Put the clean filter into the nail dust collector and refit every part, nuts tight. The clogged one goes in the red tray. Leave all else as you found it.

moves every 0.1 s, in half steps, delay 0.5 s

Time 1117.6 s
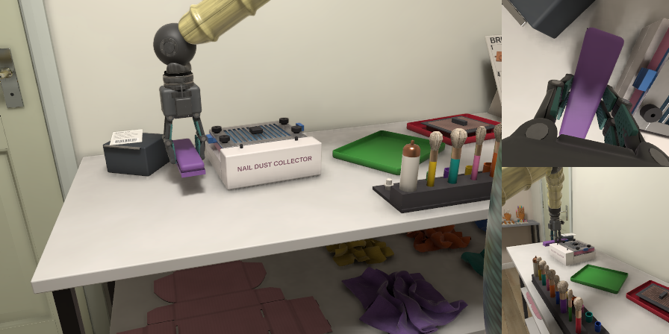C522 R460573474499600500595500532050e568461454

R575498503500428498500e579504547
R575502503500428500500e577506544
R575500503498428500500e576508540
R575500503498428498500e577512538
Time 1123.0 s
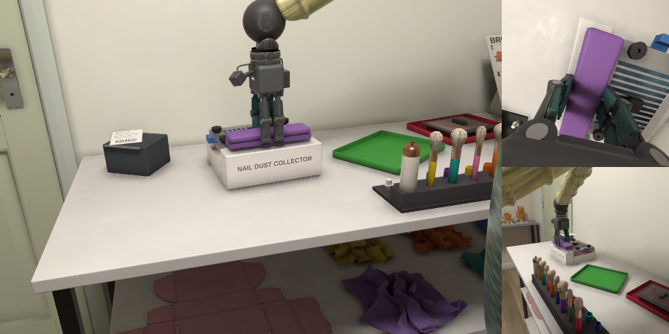C522 R506569476500600500472500596050e615460478

R498508500499498506500
R498508500499498506500
R498508500
R498508500499500506500
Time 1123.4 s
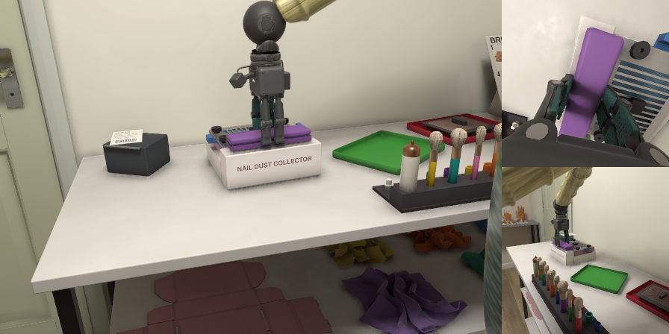C522 R506570476499600500472500596050e615460479

R498510500
R498510498500500502500
R500510498
hold
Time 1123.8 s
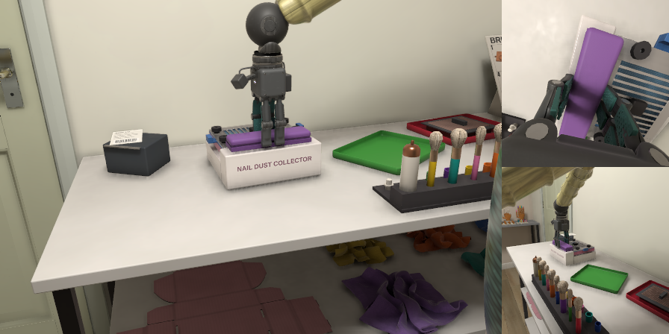C522 R506571476498600500471500596050e615461479

R498500500500500500500
hold
hold
hold
hold
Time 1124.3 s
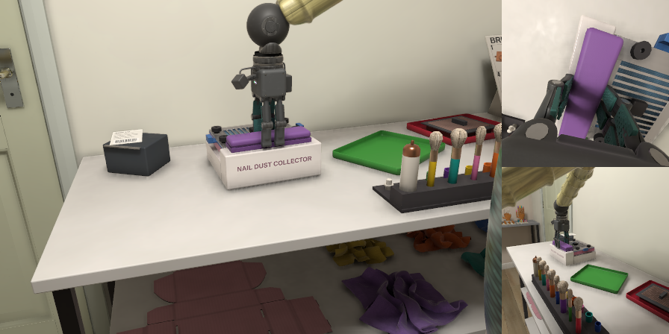C522 R506571476497600499471500596050e616461479

R500500500500500500510
hold
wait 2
R500496498
R500486498501500496500
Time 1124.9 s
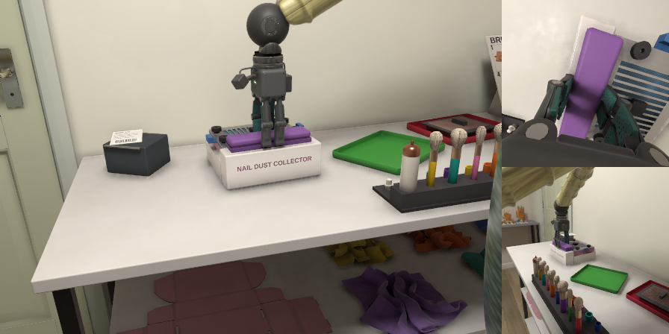C522 R506571476497600499471500596051e616461479

R500472500501500494500
R498454500
R498436500e514476488
R500418500e521472487
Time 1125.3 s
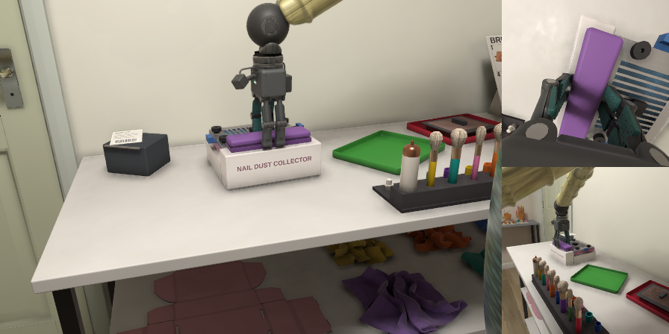C522 R506571476497600499471500596060e616460479

R500410500e521468483
R498412500e517468483
R500426498e513474486
R500448500e508482489
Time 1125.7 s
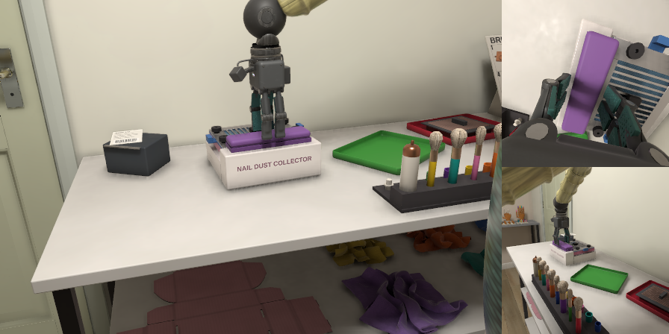C522 R506561476500600500471500596060e617456476

R500470500e503490494
Re500496498
hold
R500500500
